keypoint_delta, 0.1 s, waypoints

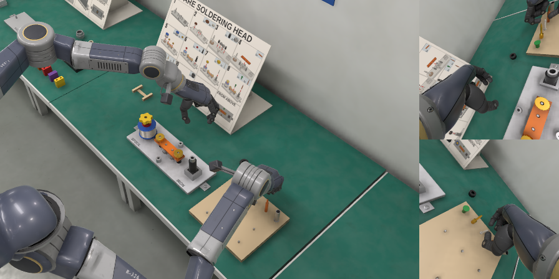R 124 1049 741, -1 100 0, 46 0 89, 7, tips 18 31 106, 18 62 108, 6 43 74, -10 40 66, -22 40 59. L -37 1001 979, 0 100 0, -99 0 -11, 48, tips 15 -15 124, 24 -78 125, 6 -78 125, -10 -40 66, -21 -39 60. Base. Camera 1097, 0 74 67, 100 0 0

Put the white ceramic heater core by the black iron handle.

R501515499497499496502499503t500500499i500500500m500500500r500500500l500500500 L499499499496500502505500501t500500500i501501500m499500500r500499500l500500500 B500500500
